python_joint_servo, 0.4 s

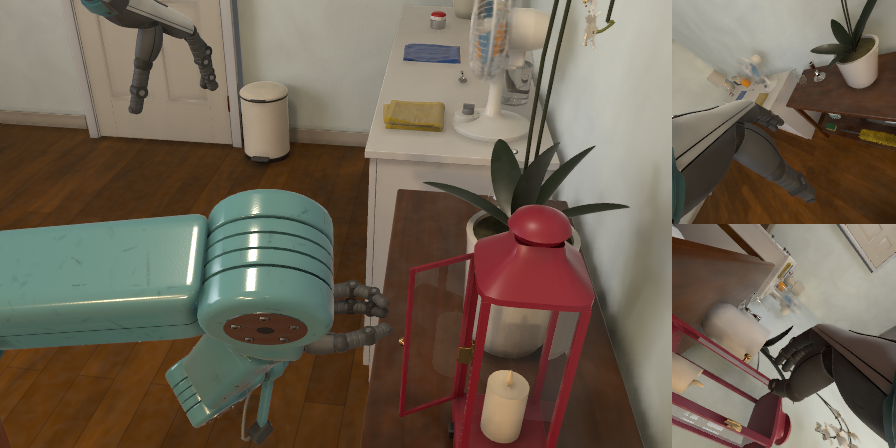R joints -57 126 8 131 -36 -96 58, 490 -402 205, 69 -72 0, 72 69 9, 22, tips 15 29 124, 24 65 125, 6 66 125. L joints 128 0 -82 83 82 -97 82, 468 -72 420, 0 0 -100, -100 0 0, 96, tips 15 12 123, 21 -106 124, 4 -106 125. Torso joints 297. Camera -4 -759 713, 64 56 -52, 65 -76 0
right.servo_j([-0.998, 2.204, 0.137, 2.280, -0.629, -1.667, 1.017])
right.gripper.move(0.022)
right.move_thumb(0.015, 0.029, 0.124)
right.move_index(0.024, 0.065, 0.125)
right.move_middle(0.006, 0.066, 0.125)
left.servo_j([2.232, 0.003, -1.434, 1.446, 1.436, -1.692, 1.428])
left.gripper.move(0.096)
left.move_thumb(0.015, 0.012, 0.123)
left.move_index(0.021, -0.106, 0.124)
left.move_middle(0.004, -0.106, 0.125)
torso.move(0.297)

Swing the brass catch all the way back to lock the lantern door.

right.servo_j([-0.981, 2.264, 0.210, 2.166, -0.503, -1.510, 0.985])
right.move_thumb(0.015, 0.028, 0.124)
left.servo_j([2.233, 0.002, -1.433, 1.447, 1.436, -1.693, 1.429])
